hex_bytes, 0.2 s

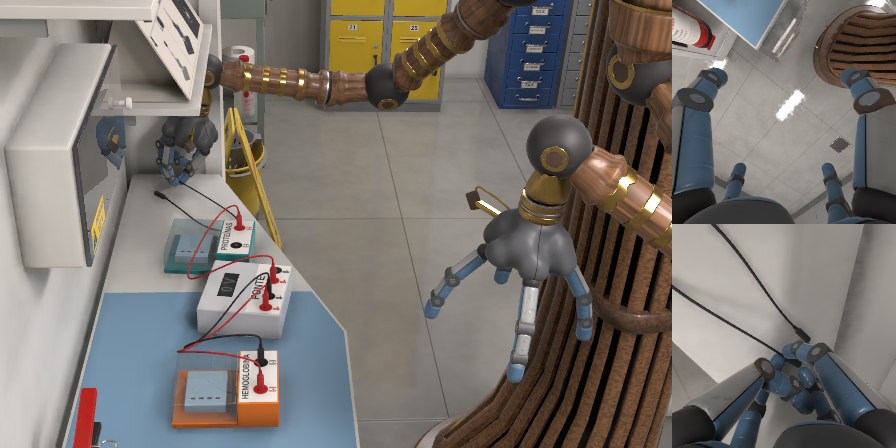R -340 1085 1982, -27 96 -2, -74 -19 65, 0, tips 0 34 122, 10 0 179, -1 46 178, -11 0 179. L 275 809 1087, -10 99 3, 6 -2 100, 195, tips 0 110 179, 110 0 179, 0 -110 179, -110 0 179. Base. Camera 1127, 2 52 86, 100 -3 0

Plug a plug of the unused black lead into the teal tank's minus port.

8368396C868296B7FDFFF80080080080080C80080B7E280C8008008007FA8057FC807800801000800800800800800800800800800800800800800800800
